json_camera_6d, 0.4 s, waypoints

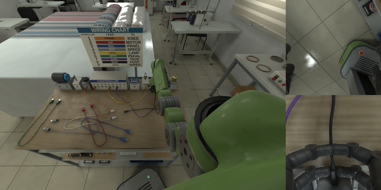R 99 -33 916, 0 64 77, -100 -2 2, 0, tips 18 -6 129, 18 4 129, -18 11 129, -18 -12 129. L -566 514 459, 0 65 76, 61 -60 51, 126, tips 18 74 147, 18 -74 147, -18 -74 147, -18 74 147. Base. Head -30 50. Camera 708, 0 -64 -76
{"right": {"position": [0.099, -0.033, 0.916], "rotation": [-0.032, 0.766, -0.642, -0.999, -0.025, 0.020], "gripper": 0.000, "thumb": [0.018, -0.006, 0.129], "index": [0.018, 0.004, 0.129], "middle": [-0.018, 0.011, 0.129], "ring": [-0.018, -0.012, 0.129]}, "left": {"position": [-0.566, 0.514, 0.459], "rotation": [-0.791, -0.467, 0.396, 0.612, -0.602, 0.513], "gripper": 0.126, "thumb": [0.018, 0.074, 0.147], "index": [0.018, -0.074, 0.147], "middle": [-0.018, -0.074, 0.147], "ring": [-0.018, 0.074, 0.147]}, "base": [0.000, 0.000, 0.000], "head": [-0.524, 0.868]}

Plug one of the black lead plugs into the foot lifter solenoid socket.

{"right": {"position": [0.099, -0.031, 0.916], "rotation": [-0.031, 0.766, -0.642, -1.000, -0.025, 0.018], "gripper": 0.018, "thumb": [0.018, -0.019, 0.131], "index": [0.018, 0.020, 0.130], "middle": [-0.018, 0.020, 0.131], "ring": [-0.018, -0.020, 0.130]}, "left": {"position": [-0.566, 0.514, 0.458], "rotation": [-0.791, -0.467, 0.396, 0.612, -0.603, 0.512], "gripper": 0.126, "thumb": [0.018, 0.074, 0.147], "index": [0.018, -0.074, 0.147], "middle": [-0.018, -0.074, 0.147], "ring": [-0.018, 0.074, 0.147]}, "base": [0.000, 0.000, 0.000], "head": [-0.523, 0.868]}
